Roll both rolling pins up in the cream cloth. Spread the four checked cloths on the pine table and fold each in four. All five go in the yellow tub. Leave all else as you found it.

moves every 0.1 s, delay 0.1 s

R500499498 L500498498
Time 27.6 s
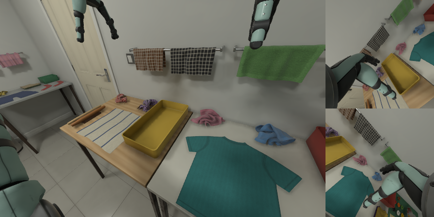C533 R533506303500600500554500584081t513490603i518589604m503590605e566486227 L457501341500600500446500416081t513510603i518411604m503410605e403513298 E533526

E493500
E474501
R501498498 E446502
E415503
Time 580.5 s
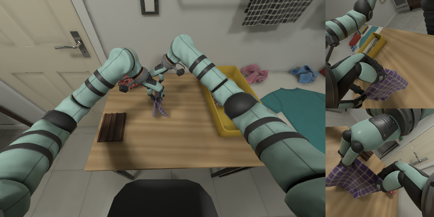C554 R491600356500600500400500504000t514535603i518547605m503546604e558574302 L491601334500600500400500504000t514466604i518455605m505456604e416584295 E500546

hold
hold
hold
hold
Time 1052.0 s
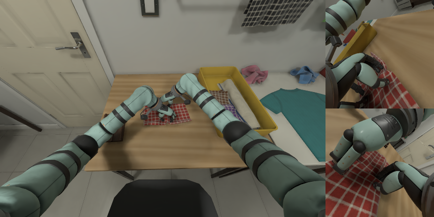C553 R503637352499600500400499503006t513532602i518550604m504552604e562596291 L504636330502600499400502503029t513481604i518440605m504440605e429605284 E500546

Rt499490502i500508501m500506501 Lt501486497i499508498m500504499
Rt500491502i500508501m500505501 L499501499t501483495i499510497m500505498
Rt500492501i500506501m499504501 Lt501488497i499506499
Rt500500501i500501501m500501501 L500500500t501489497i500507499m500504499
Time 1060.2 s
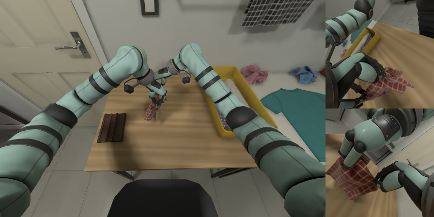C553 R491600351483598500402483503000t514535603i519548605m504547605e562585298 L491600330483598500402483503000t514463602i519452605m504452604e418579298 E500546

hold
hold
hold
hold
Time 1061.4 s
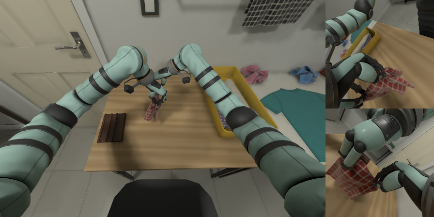C553 R491600351483598500402483503000t514535603i519548605m504547605e562585298 L491600330483598500402483503000t514463602i519452605m504452604e418579298 E500546

R496505501500500507500 L496505498501500508500
R498509500501500512500 L498509498501500511500i498521489
R502511499501500515500 L501511498500500514500
R506513499500500514500 L506512499500500514500
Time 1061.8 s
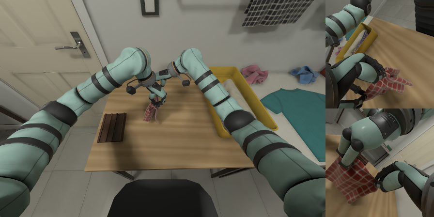C553 R490603352472596501404472503000t514536603i519548605m504547605e562589295 L490603329473596500404473503000t514463602i518452605m504452604e420577300 E500546

R510513499500500512500 L510512499500500512500
R511511499501500508500 L511511499501500508500e520502503
R511509499 L511509498501501504500
R512507499500500501500 L512507498
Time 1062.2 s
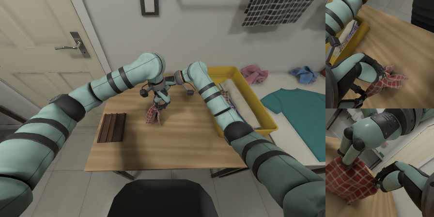C553 R493609352456590501410456502000t514536603i519548605m504547605e563597290 L493609330456590501410456503000t513463602i517452605m504452604e427575302 E500546

R513506499 L513506499500500500500
R514505499 L514506499
R514505499 L514505499
R514504499 L514504499
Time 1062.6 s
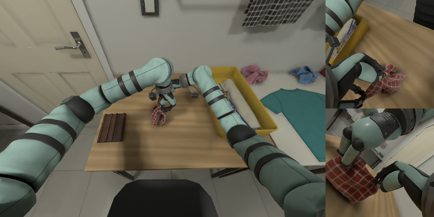C553 R499612352455589501411455502000t514536603i519548605m504547605e567599288 L499612330454589501411454503000t513463602i517452605m504452604e433576303 E500546

R514503500 L514503499
R511502500 L511502499
R508501499 L508501498
hold
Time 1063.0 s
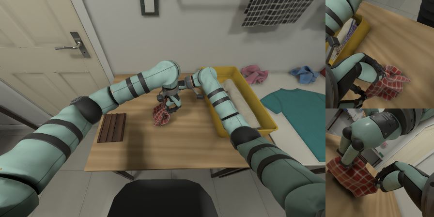C553 R505614352455589501411455502000t514536603i519548605m504547605e569599287 L504615330454589501411454503000t513463602i517452605m504452604e439577303 E500546

hold
hold
hold
L500498499
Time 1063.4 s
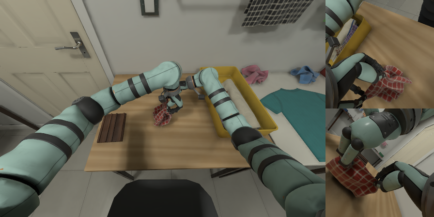C553 R506615352455589501411455502000t514536603i519548605m504547605e570599286 L506615329455589501411455503000t513463602i517452605m504452604e440577302 E500546

hold
hold
hold
hold
R503500499 L502500498
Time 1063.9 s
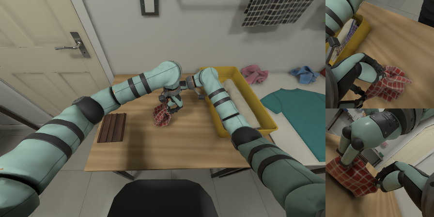C553 R506615352455589501411455502000t514536603i519548605m504547605e570599286 L506615330455589501411455503000t513463602i517452605m504452604e440577302 E500546

R506502499 L505502498
R508504499 L508505498
R509506500 L509506498
R510507500 L509506498
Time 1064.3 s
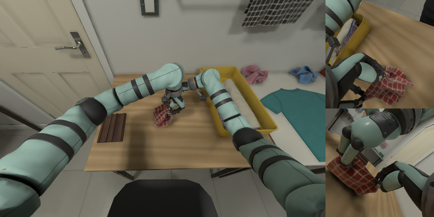C553 R509617352455589501411455502000t514536603i519548605m504547605e571600286 L508617329455589501411455503000t513463602i517452605m504452604e442578302 E500546

R509506500 L510507498
R509506500 L510507498
R509507499 L509508498
R509508499 L508508498
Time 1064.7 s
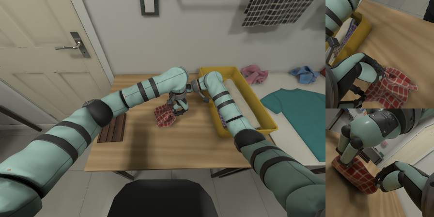C553 R513621352455589501411455502000t514536603i519548605m504547605e573601285 L513620329454589501411454503000t513463602i517452605m504452604e447579301 E500546

R508508500 L508508498
R508507500500500499500 L508508499500500499500
R508508499 L509508499
R508508499500500499500 L508508498501500498500
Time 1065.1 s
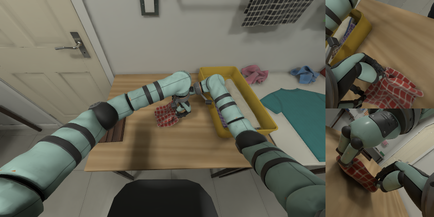C553 R517625352455590501411455502000t514536603i519548605m504547605e574601284 L517625329455589500411455503000t513463602i517452605m504452604e451581300 E500546

R508508500500500498500 L508508498
R507508500500500498500 L507508498500500498500
R506507499500500498500 L507508498500500498500
R505506499500500498500 L506507498500500498500
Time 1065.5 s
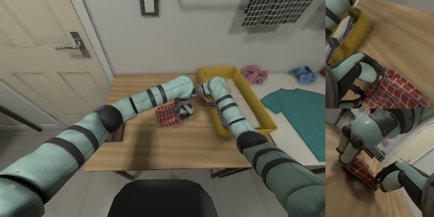C553 R521629352457590501410457502000t514536603i519548605m504547605e575601283 L521629329457590501410457503000t513463602i517452605m504452605e454582298 E500546

R504504499500500498500 L504505499500500498500
hold
hold
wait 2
R501499498501500498500t503526485i497481491m500491495 L500499498500500498500t504476487i499520491m500509496
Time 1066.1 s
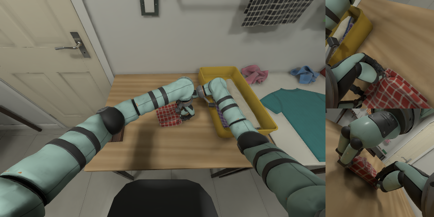C553 R522631352459591500409459502000t514536603i519548605m504547605e575602283 L522631329459591501409459503000t513463602i517452605m504452605e455584297 E500546

R502500498501500496500t501514494i498489496m500496498 L501499497500500496500t502488495i500511496m500504498
R502500498500500495500t499497500i498500500m500502500 L502499498500500495500t500504501i500500499m500498500
R503499498500500494500t498493502i499503501m500503501 L502499498500500494500t500508502i500497500m501498500
R503498499500500494500t498488501i499508500m499508500 L502500498500500494500t500514501i500492500m500494500
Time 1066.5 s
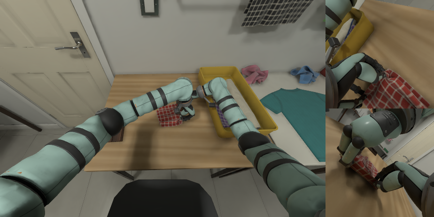C553 R524632352464593501407464502000t514535603i518548605m504548605e576601283 L523632329463593500407463503000t513464603i518453605m503451605e454585297 E500546

R503499499500500494500t499492501i500505500m499504500 L502499499500500494500t500510502i500495501m500497501
R503499499500500494500t500491500i500507500m500507500 L503499500500500494500t500510500i500493500m500493500
R503498499500500495500t500497500i500502500m500502500e497498503 L503499499500500494500t500503500i500498500m500498500
R503498499500500495500t500494500i500506500m500506500 L503499499500500494500t500506500i500494500m500493500
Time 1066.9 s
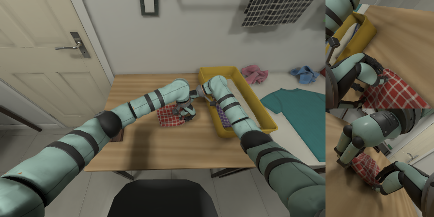C553 R526632352472596501404472502017t513525604i518554605m503554605e578600283 L525632329472596500404472503017t513476605i518446605m503446605e452587296 E500546

R503499499500500494500t500498500i500502500m500502500 L503499499500500495500t500501500i500498500m500498500
R503499499500500494500t500493500i500507500m500507500 L503499499500500495500t500506500i500493500m500493500
R503498499500500494500t500498500i500502500m500502500 L503498499500500494500t500502500i500498500m500498500
R503498499500500494500t500493500i500507500m500507500 L502498499500500494500t500507500i500493500m500493500
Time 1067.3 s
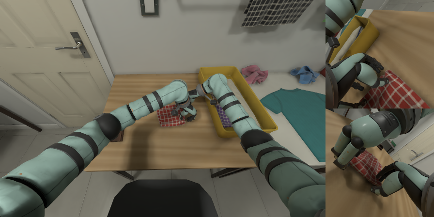C553 R528633352480598501402480502026t513520604i518559605m503559605e578600284 L527633329480598500402480503026t513480604i518441605m503441605e451590295 E500546

R503498499500500494500t500498500i500502500m500502500 L503499498500500494500t500502500i500498500m500498500
R504499498500500493500t500493500i500506500m500506500 L504500498500500493500t500507500i500494500m500494500
R504500498500500492500 L504500499500500492500
R504500499500500492500 L503500499500500492500i500496500
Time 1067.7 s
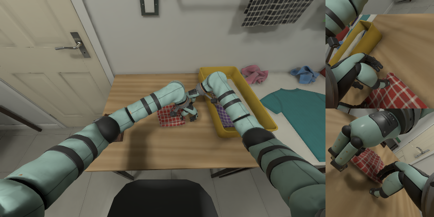C553 R530633352490600500401490502036t512515604i518564605m503564605e579598285 L530633329490599500401490503036t512485604i518436605m503436605e450592293 E500546

R503500499500500493500 L502500499500500493500
R502499499500500496500 L502500499500500496500
hold
R500493499 L500494499
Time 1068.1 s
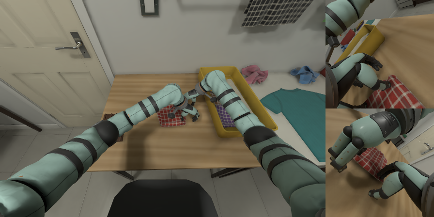C553 R532634352500600500400500502044t512511604i518567605m503568605e580597286 L531634329499600499400499503044t512489604i518433605m503432605e449595292 E500546

R499487499 L499487499
R499484499 L499483499
R499483498 L499483499e501497502
R499488499 L499488499
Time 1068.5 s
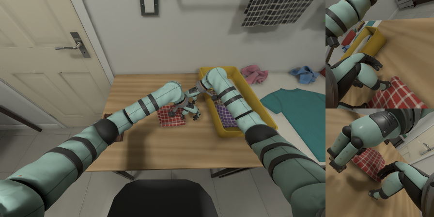C553 R532630352500600500400500503044t512511604i518567605m503568605e580595287 L532629329499600499400499503044t512489604i518432605m503432605e448594293 E500546

R499495499
hold
hold
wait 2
R498498499 L498498498
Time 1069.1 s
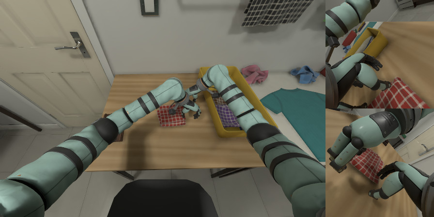C553 R532627352500600500400500502044t512511604i518567605m503568605e581594287 L532627329499600499400499503044t512489604i518432605m503432605e448593293 E500546

hold
hold
hold
R499498498 L490491498500498499500e486496504
R499497498i500501500m500501500 L479483497500495499500e472492508
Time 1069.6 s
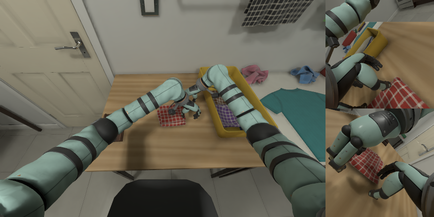C553 R532627352500600500400500502044t512511604i518567605m503568605e581594287 L531627329499600499400499503044t512489604i518432605m503432605e448593293 E500546

R497496498 L469478497500493500500
R497496497t500499500i500502500 L463475496500491500500t500499500
R497497495i500501500m500501500 L461476496500488499500
R496499493500499500500t500498500i500501500 L462479496500487499500
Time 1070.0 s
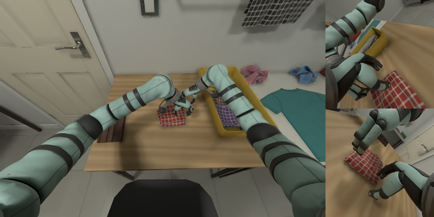C553 R531626351500600500400500502045t512511604i518568605m503568605e581594287 L519618328500600500400500493044t512489604i518432605m503432605e433591295 E500546

R495500492500498501500 L463481497500485499500t500499500i500501500m500501500
R494500491500498501500i500501500m500501500 L463484497500484498500t500499500i500502500m500502500
R494501490500498501500 L464485497500484497500t500496500i500503500
R495501489 L464486497501484497500t500499500i500501500e469501485
